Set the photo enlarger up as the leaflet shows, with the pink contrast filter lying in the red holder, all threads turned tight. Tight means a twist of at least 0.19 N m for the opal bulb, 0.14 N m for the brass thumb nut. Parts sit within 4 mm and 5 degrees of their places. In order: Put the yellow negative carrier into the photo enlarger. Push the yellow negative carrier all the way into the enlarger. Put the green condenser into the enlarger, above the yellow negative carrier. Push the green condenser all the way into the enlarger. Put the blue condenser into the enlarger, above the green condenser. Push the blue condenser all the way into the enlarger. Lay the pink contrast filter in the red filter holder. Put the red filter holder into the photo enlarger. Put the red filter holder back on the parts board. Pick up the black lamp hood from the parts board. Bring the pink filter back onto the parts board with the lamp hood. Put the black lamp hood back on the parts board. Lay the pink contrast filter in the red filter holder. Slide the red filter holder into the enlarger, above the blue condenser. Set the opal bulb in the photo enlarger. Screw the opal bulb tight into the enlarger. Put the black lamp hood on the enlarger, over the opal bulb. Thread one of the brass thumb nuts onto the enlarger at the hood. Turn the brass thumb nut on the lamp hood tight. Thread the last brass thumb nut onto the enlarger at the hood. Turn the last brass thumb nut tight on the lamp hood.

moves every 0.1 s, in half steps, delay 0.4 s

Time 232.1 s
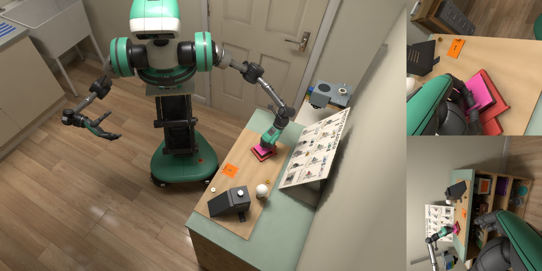C554 R385741446595484528531565431096t515488623i521606624m504606625r487607622l472604602e340763529 L576793445519598496585486551000t517462606i519444607m506455563r490458556l478458551e560746533

L492502503
L490500503
L492502503
L496502501502500502500
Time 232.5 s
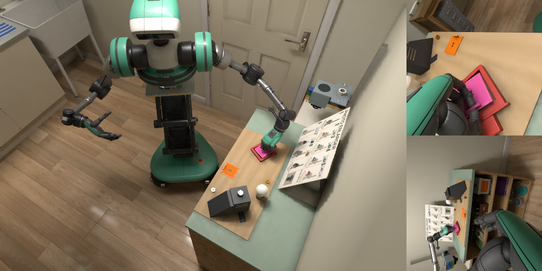C554 R385741446595484528531565431096t515488623i521606624m504606625r487607622l472604602e340763529 L576797444519598495586486550000t517462606i519444607m506455563r490458556l478458551e559747532

L498502500504498503500
L500504498509498505500
L502508498513498508500
L502508498515498508500
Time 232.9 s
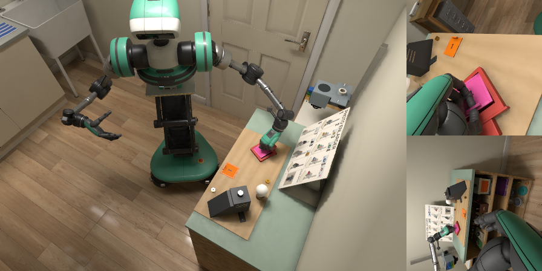C554 R385741446595484528531565431096t515488623i521606624m504606625r487607622l472604602e340763529 L575797444519598495586486550000t517462606i519444607m506455563r490458556l478458551e559747533

L502508498513498508500
L502504498507498505500
hold
hold
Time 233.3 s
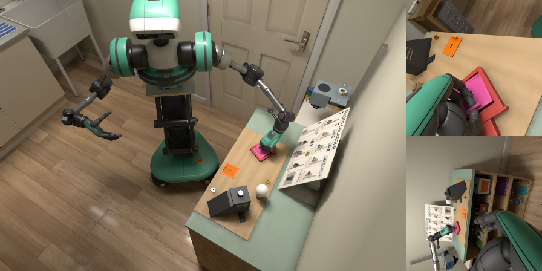C554 R385741446595484528531565431096t515488623i521606624m504606625r487607622l472604602e340763529 L575799444515599502586486550000t518462606i519444607m506455563r490458556l478458551e559746528

Lt500497499r500499500
Lt500499500i500501500
Lt500501500i500499500r500501500
Lt500502500i500498500r500501500
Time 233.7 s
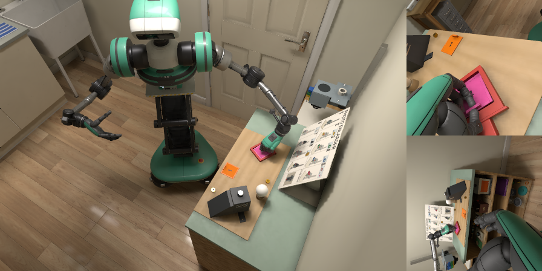C554 R385741446595484528531565431096t515488623i521606624m504606625r487607622l472604602e340763529 L575799444512599507585486550000t518462606i519444607m506455563r490458556l478458551e559746525

L500496500t500503500i500497500
L500492500t500503500
L500482500t500504500i499497500m500501505r500501502l500501501
L500472500m500502507r500501506l500502505
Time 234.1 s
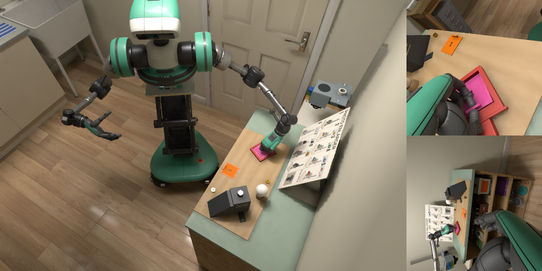C554 R385741446595484528531565431096t515488623i521606624m504606625r487607622l472604602e340763529 L575800444512599507585486550000t517463607i519443607m506455563r490458556l478458551e559746526

L500460500m500502507r500501505l500501504
L500456502502500500500i500499501m500500506l501502504
L498462502m500500505r500500502l501501504
L500472500m500500502r500500502l501501504
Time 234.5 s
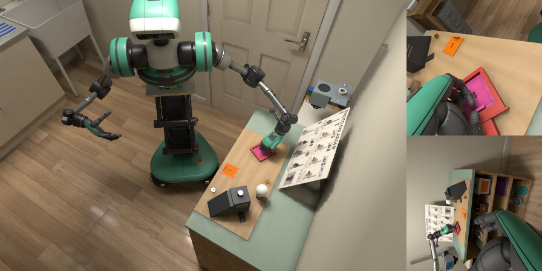C554 R385741446595484528531565431096t515488623i521606624m504606625r487607622l472604602e340763529 L575796444512599507585486550004t517466606i518440607m506456567r490459558l478460552e560745526

L500486500m500500502r500500502l500499503
Lr500500502l500500502
Lr500500502l500500501
Lr500500502
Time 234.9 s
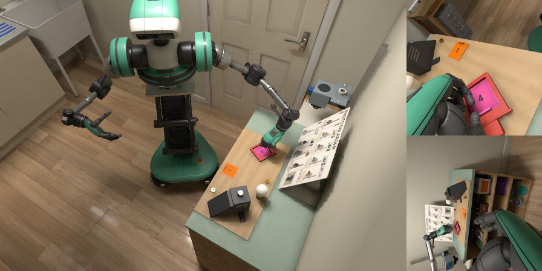C554 R385741446595484528531565431096t515488623i521606624m504606625r487607622l472604602e340763529 L575789444512599508585486550005t517467607i518438608m506457573r490460563l479461558e561743526

hold
Lt501503504i499495505m500500504r500500501
Lt501515514i498482515m499495523
Lt501530518i502467517m498472544
Lt499538512i505463510m499448545
Lt498529504i507475501m500447528
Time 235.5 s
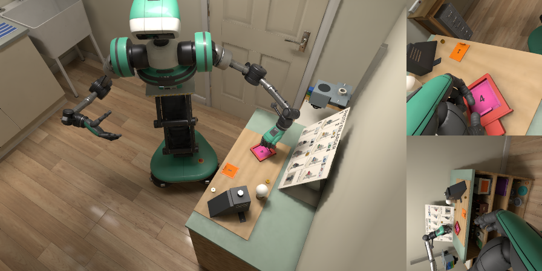C554 R385741446595484528531565431096t515488623i521606624m504606625r487607622l472604602e340763529 L575788444512599508585486550005t517467607i518438608m506457574r490460565l478461560e561743526

Lt497516499m502461509
Lt498508499i502497499m502481501
hold
hold
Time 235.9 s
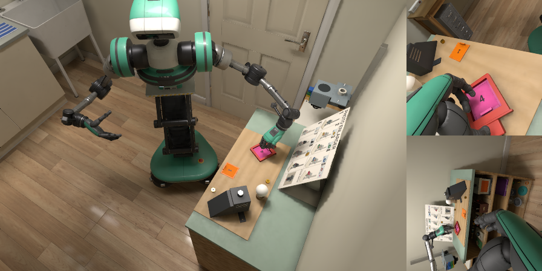C554 R385741446595484528531565431096t515488623i521606624m504606625r487607622l472604602e340763529 L575788444512599508585486550074t518500625i520401626m504422622r490460566l478461560e561743526

L500500500500496500500
L500500500498488500500
L500500500498480502500
L500498500498472502500
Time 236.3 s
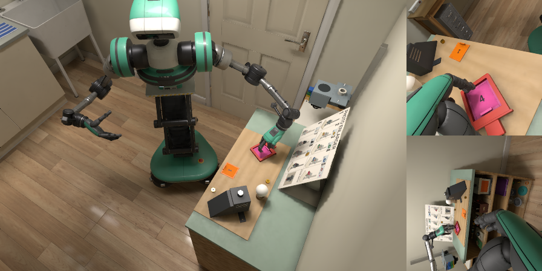C554 R385741446595484528531565431096t515488623i521606624m504606625r487607622l472604602e340763529 L575788444512599508585486550096t515512623i523397625m506394626r490460566l478461560e561743526

L498498500497466504500
L498500500497462504500
L500500498498462502500
L500500498498462502500
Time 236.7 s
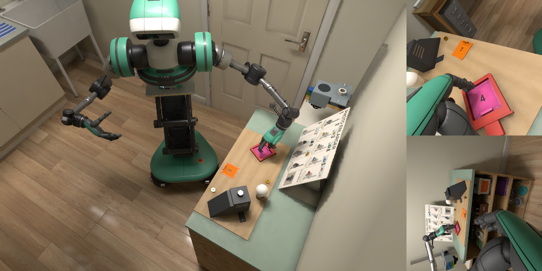C554 R385741446595484528531565431096t515488623i521606624m504606625r487607622l472604602e340763529 L575788444511599508581487557096t515512623i523396625m507394626r490460566l478461560e561744528

L498500500498462502500
L498500502498462502500
L500500500496462501500
L500500500496462501500
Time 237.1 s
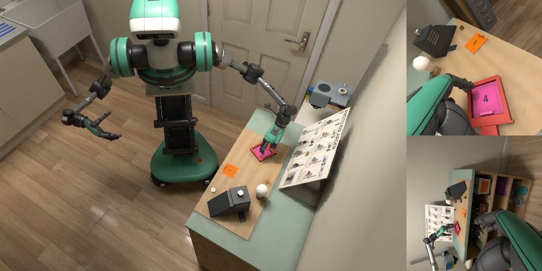C554 R385741446595484528531565431096t515488623i521606624m504606625r487607622l472604602e340763529 L574788444507599509562489578096t515512623i523396625m507394626r490460566l478461560e559747534

L498500500496464501500e488510525
L498500500496464499500
L498500502498462500500
L500500502498462502500
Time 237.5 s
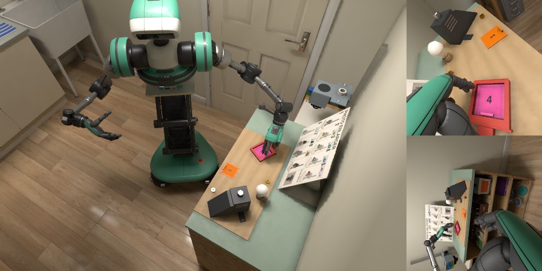C554 R385741446595484528531565431096t515488623i521606624m504606625r487607622l472604602e340763529 L574788444503600508539492592096t515512623i523396625m507394626r490460566l478461560e556751539

L498500500496462501500
L498500500496462499500
L498500500496462499500
L498498500496464499500
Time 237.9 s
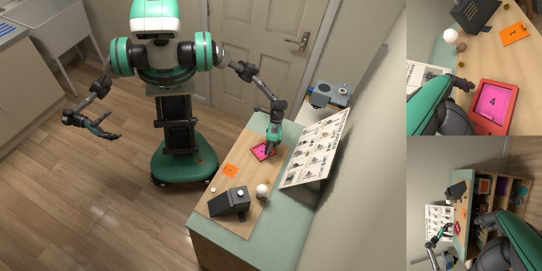C554 R385741446595484528531565431096t515488623i521606624m504606625r487607622l472604602e340763529 L574788444501600506513494599096t515512623i523396625m507394626r490460566l478461560e553753543

L498500500496464499500
L498500500498462500500
L498500500498464498500
L498500500498468498500
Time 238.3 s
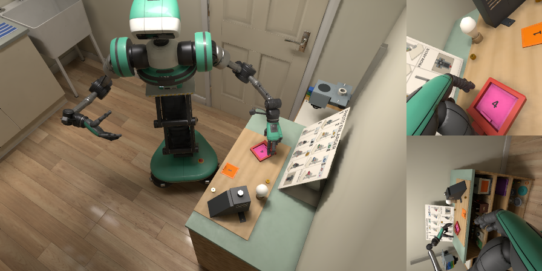C554 R385741446595484528531565431096t515488623i521606624m504606625r487607622l472604602e340763529 L573789444499600504489496599096t515512623i523396625m507394626r490460566l478461560e550756545

L498500502498476500500
L500500500498484500500
L500500500500492500500
hold
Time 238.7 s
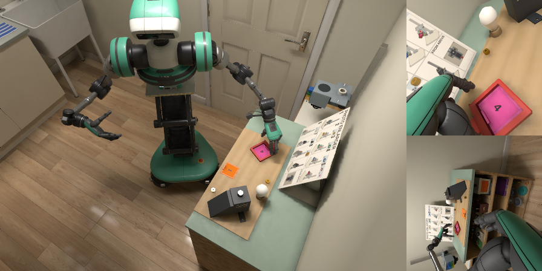C554 R385741446595484528531565431096t515488623i521606624m504606625r487607622l472604602e340763529 L573789444500600501461499592096t515512623i523396625m507394626r490460566l478461560e546760546

L500500500500500500500
hold
hold
hold
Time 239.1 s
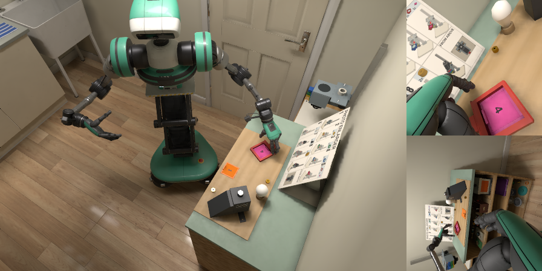C554 R385741446595484528531565431096t515488623i521606624m504606625r487607622l472604602e340763529 L573789444500600500451500587096t515512623i523396625m507394626r490460566l478461560e545761546

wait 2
L498506502
L498516502
L498530502502498498500
L498538500
L498540500
L498536500
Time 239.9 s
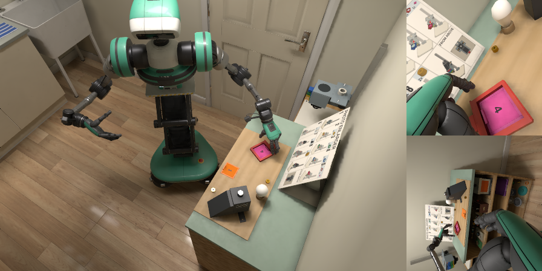C554 R385741446595484528531565431096t515488623i521606624m504606625r487607622l472604602e340763529 L573790444500600500452500587096t515512623i523396625m507394626r490460566l478461560e544761546

L500526500
L500518500
L500510502
Li501498499
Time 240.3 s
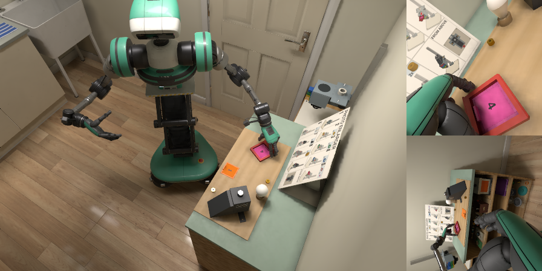C554 R385741446595484528531565431096t515488623i521606624m504606625r487607622l472604602e340763529 L572798444500600501451499587096t515512623i523396625m507394626r490460566l478461560e542763547

hold
hold
Lt500491501i501500500m500504500
Lt500490501i500501500m500505500
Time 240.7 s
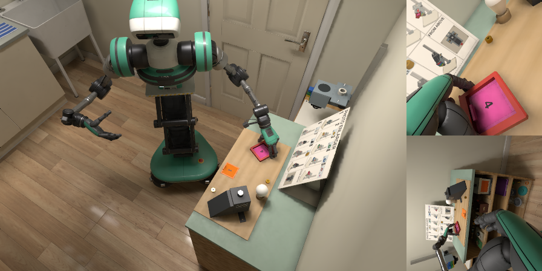C554 R384741446595484528531565431096t515488623i521606624m504606625r487607622l472604602e340763529 L572800444501600500451501587096t515512623i523395625m507393625r490460566l478461560e542763547

hold
Lt500498501m500506501
hold
Lm500506501
Li500499500
Lt500498500
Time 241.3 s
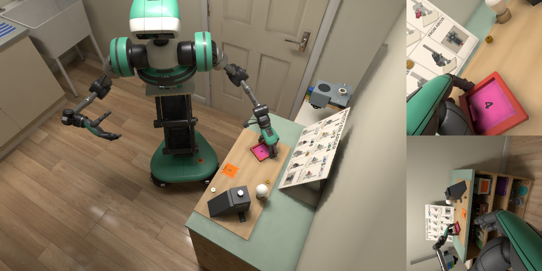C554 R384741446595484528531565431096t515488623i521606624m504606625r487607622l472604602e340763529 L573800444501600500451501587096t515506624i524396625m507395625r490460566l478461560e542763547

Lm500506500
hold
hold
Lt500498501m500507501
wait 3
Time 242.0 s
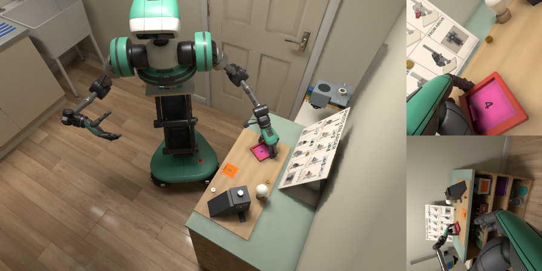C554 R384741446595484528531565431096t515488623i521606624m504606625r487607622l472604602e340763529 L573800444501600500451501587096t515508624i524396625m507397625r490460566l478461560e542763547

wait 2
Lm499502501
Lt500483502i500508502m499509501r500500499l501500499
Lt501468502i499515504m499517501r500500497l501500497
Lt502459500i499519504m500522500
L500502502t502461500i499519504r500500497
L500500502i499519503r500500497l501499497
L500500500
Lr500500497
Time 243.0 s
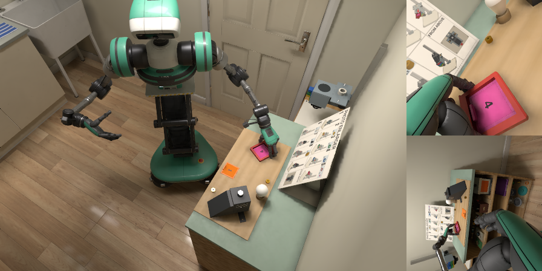C554 R384741446595484528531565431096t515488623i521606624m504606625r487607622l472604602e340763529 L572800444501600500451501587091t515505625i524397625m506399625r490460564l479461558e542763547

Lr500499497l500500498
hold
L500498500m499520499r500499497l500500498
L500494500
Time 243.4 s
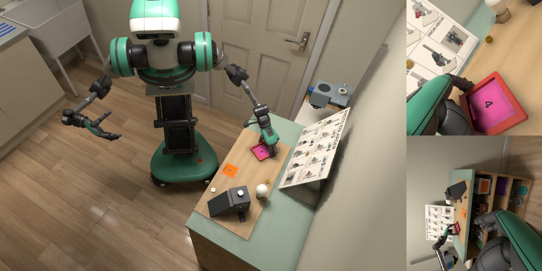C554 R385741446595484528531565431096t515488623i521606624m504606625r487607622l472604602e340763529 L573799444501600501451500587090t515504625i524399626m507400625r490460560l479460555e542763547

L500484500
L500466500r499499499l500499499
L500452500
L500442500
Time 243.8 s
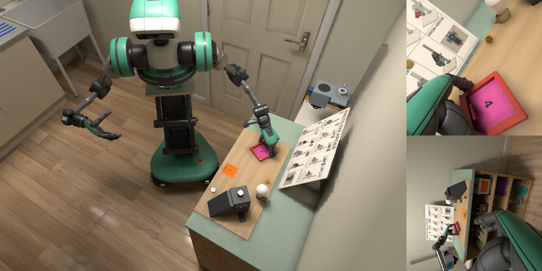C554 R385741446595484528531565431096t515488623i521606624m504606625r487607622l472604602e340763529 L572799444501600501451499587090t515504625i524399626m506400625r490459557l479460552e542763547

L500444500r500498499l500499499
L500454500
L500472500
L500486500
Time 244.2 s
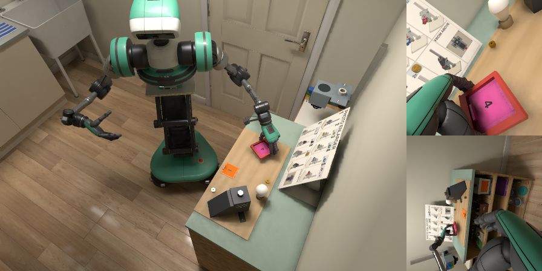C554 R385741446595484528531565431096t515488623i521606624m504606625r487607622l472604602e340763529 L572791444500600501451500587090t515504625i524399626m506400625r490458556l478459551e544762546

hold
hold
L505500511500494500500
L511500524500488500500
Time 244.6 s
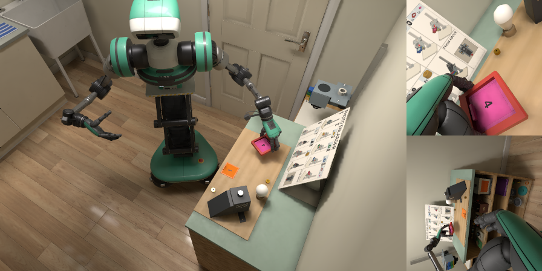C554 R385741446595484528531565431096t515488623i521606624m504606625r487607622l472604602e340763529 L572784444500600501451500587090t515504625i524399626m506400625r490457556l478458551e546760545

L520500543500480500500
L526500558500472500500
L530500571500466500500
L534500576500462500500
L535502578500462500500
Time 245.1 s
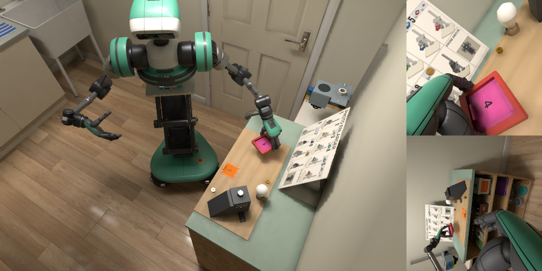C554 R385741446595484528531565431096t515488623i521606624m504606625r487607622l472604602e340763529 L574784447500600501446499584090t515504625i524399626m506400625r490457556l478458551e544761548

L535502578502462500500t500462499m500520499e470504538
L533502578502462500500e473502534
L535500578502460500500
L535502578500460498500
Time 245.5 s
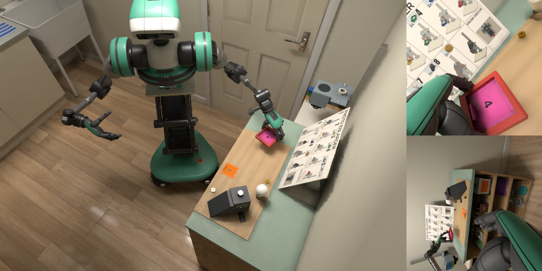C554 R385741446595484528531565431096t515488623i521606624m504606625r487607622l472604602e340763529 L580784462500600500427500568090t515504625i524399626m506400625r490457556l478458551e537764556

L535502578500462498500
L534500576502462500500
L534500576502462500500
L535500578502462500500
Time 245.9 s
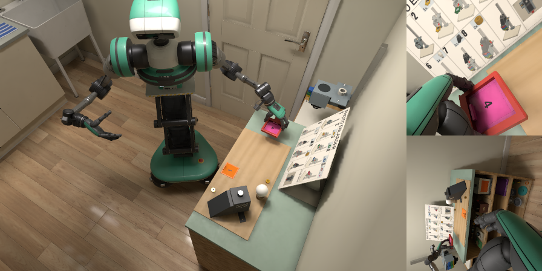C554 R385741446595484528531565431096t515488623i521606624m504606625r487607622l472604602e340763529 L587785476500600501413500549089t514504625i524399626m506400625r490457556l478458551e532764561

L535502578500462500500e484500514
L535500578500462498500e488498512
L535502578502462498500e489500508
L535502578502460500500e492500503
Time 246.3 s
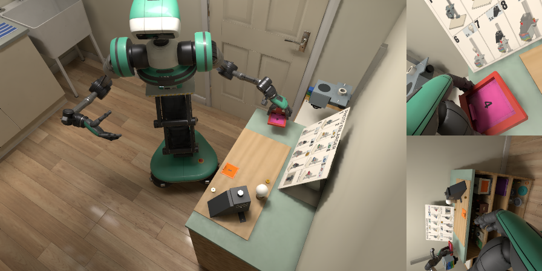C554 R385741446595484528531565431096t515488623i521606624m504606625r487607622l472604602e340763529 L595785494500600501402500520089t514504625i524399626m507400625r490457556l478458551e525766565

L536500576500460500500e496500501
L535500578500462500500
L535500578502462500500t502462499i498518503
L533500578502462500500
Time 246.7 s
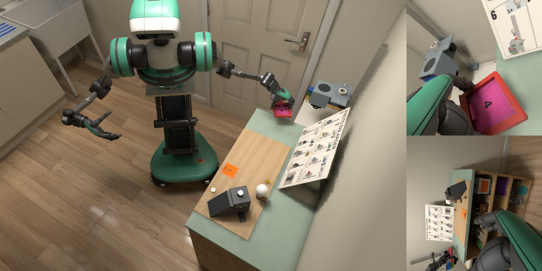C554 R385741446595484528531565431096t515488623i521606624m504606625r487607622l472604602e340763529 L602786510500600501400500493089t514504625i524399626m507400625r490457556l478458551e523766567

L536500576502462498500
L535502578502462498500
L535500578500462498500e516494498
L535500578500462500500e520490499
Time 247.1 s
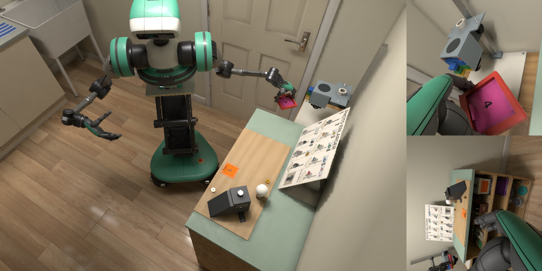C554 R385741446595484528531565431096t515488623i521606624m504606625r487607622l472604602e340763529 L608786524499600501405500469089t514504625i524399626m506400625r490457556l478458551e523766567

L535500578502462500500e525490497
L536500576502462500500e527490494
L534502576502462500500e529488494
L532498573500462498500e529486494
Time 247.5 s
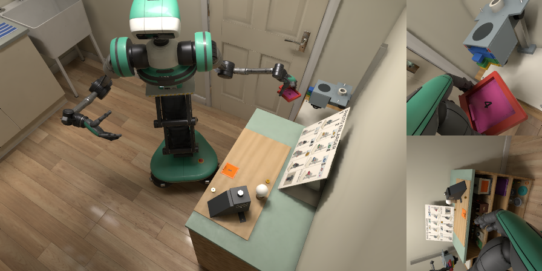C554 R385741446595484528531565431096t515488623i521606624m504606625r487607622l472604602e340763529 L616786542499600501419500442089t514504625i523399625m506400625r490457556l478458551e526765566

L531500569500466498500
L523500552502474500500
L516498533502484500500
L508498515
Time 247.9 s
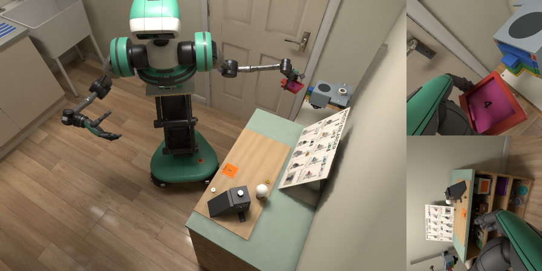C554 R385741446595484528531565431096t515488623i521606624m504606625r487607622l472604602e340763529 L623787556498600502435500424089t514504625i523399625m506400625r490457556l478458551e530763565

L501500504500498498500
hold
hold
L505498497
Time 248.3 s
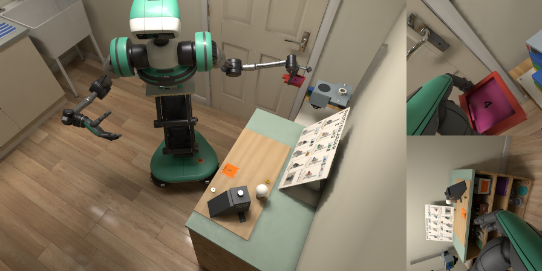C554 R385741446595484528531565431096t515488623i521606624m504606625r487607622l472604602e340763529 L628787567498600501451500413089t514504625i523399625m506400625r490457556l478458551e536761564

L509498493
L518498486
L523498479
L528498474502500500500
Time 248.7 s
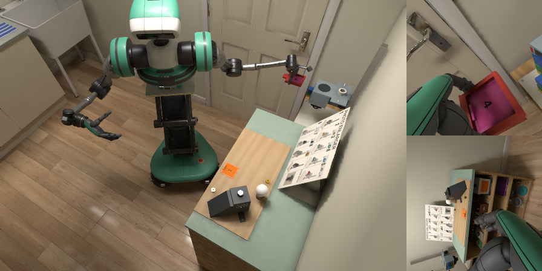C554 R385741446595484528531565431096t515488623i521606624m504606625r487607622l472604602e340763529 L628787567499600502451501413089t514504625i523399625m506400625r490457556l478458551e536761564

L530498474
L530498474
L527498478
L521498483
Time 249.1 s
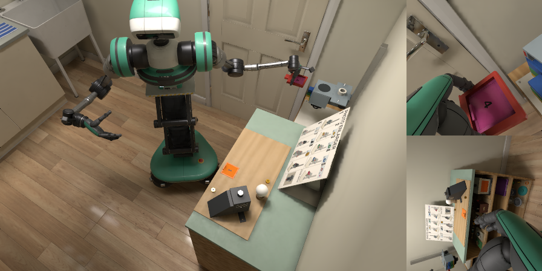C554 R385741446595484528531565431096t515488623i521606624m504606625r487607622l472604602e340763529 L631787565499600502451501413089t514504625i523399625m506400625r490457556l478458551e539760562

L514498488
hold
hold
L500498500
